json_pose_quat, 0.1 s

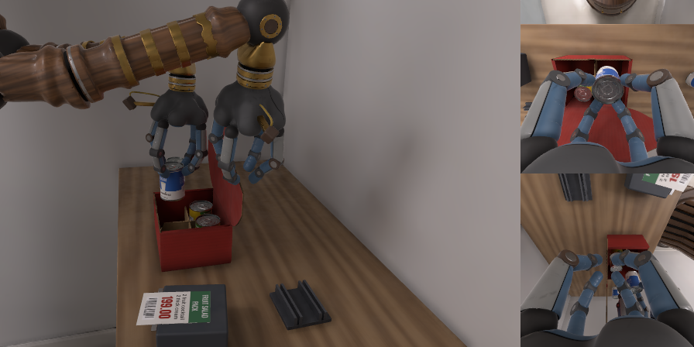R 749 -247 254, 0 26 -97, -70 69 18, 32, tips 0 -26 179, 25 0 179, 0 25 178, -26 0 179. L 652 -42 190, -7 0 -100, -70 71 5, 50, tips 0 45 179, 43 0 179, 0 -24 178, -25 0 178. Base. Camera 545 -928 532, 31 88 -37, 95 -31 6
{"right": {"position": [0.749, -0.247, 0.254], "rotation": [0.050, -0.375, 0.918, 0.119], "gripper": 0.032, "thumb": [0.000, -0.026, 0.179], "index": [0.025, 0.000, 0.179], "middle": [0.000, 0.025, 0.178], "ring": [-0.026, 0.000, 0.179]}, "left": {"position": [0.652, -0.042, 0.190], "rotation": [0.031, 0.380, -0.924, -0.012], "gripper": 0.050, "thumb": [0.000, 0.045, 0.179], "index": [0.043, 0.000, 0.179], "middle": [0.000, -0.024, 0.178], "ring": [-0.025, 0.000, 0.178]}, "base": [0.000, 0.000, 0.000]}

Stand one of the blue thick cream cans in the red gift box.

{"right": {"position": [0.749, -0.248, 0.254], "thumb": [0.000, -0.026, 0.178], "index": [0.026, 0.000, 0.179], "middle": [0.000, 0.025, 0.179], "ring": [-0.026, 0.000, 0.178]}, "left": {"position": [0.653, -0.043, 0.179], "rotation": [0.032, 0.376, -0.926, -0.013], "gripper": 0.034, "thumb": [0.000, 0.032, 0.174], "index": [0.023, 0.003, 0.171], "middle": [0.003, -0.012, 0.172], "ring": [-0.014, 0.004, 0.173]}}
